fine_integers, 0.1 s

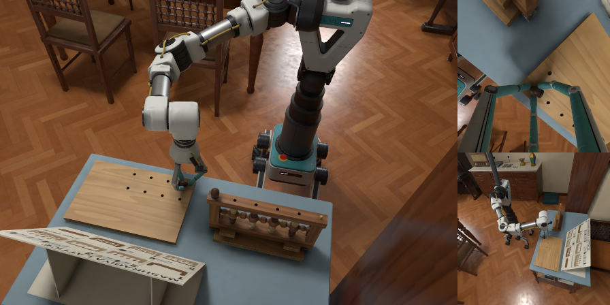R 619 -389 831, 1 -5 -100, 22 -97 5, 21, tips 0 -15 199, 15 8 199, -16 9 199. Base. Camera 1220 -183 1758, -63 -8 -77, -18 98 5
61905,-38878,83148,30748,3487,56,2082,0,-1485,19886,1490,820,19899,-1619,909,19909,0,0,0

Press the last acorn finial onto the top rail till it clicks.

61889,-38889,83388,30751,3490,58,542,0,-1155,19784,699,438,19674,-913,604,19697,1,4,-2
